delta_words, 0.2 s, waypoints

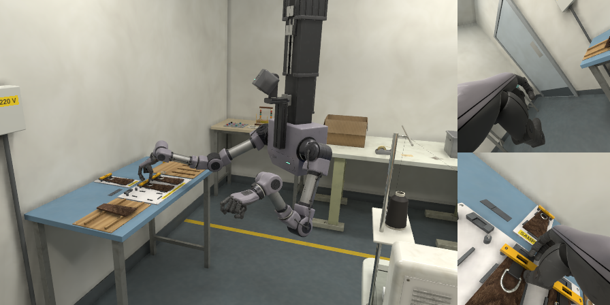R -484 738 1959, 0 100 -2, -95 1 32, 29, tips 15 25 124, 22 69 125, 5 69 125, -11 40 64, -27 37 58. L 12 642 1279, -42 88 -21, 78 47 41, 23, tips 15 -20 108, 23 -72 109, 5 -44 74, -11 -40 66, -27 -37 60. Base. Camera 773, 0 28 96, 100 -1 0

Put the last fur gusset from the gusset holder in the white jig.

R up 16 close 1t500500500i500500500m500501500r500500501l500500500 L right 0 open 1t500500500m500500500r500500499l500500500 B500500500
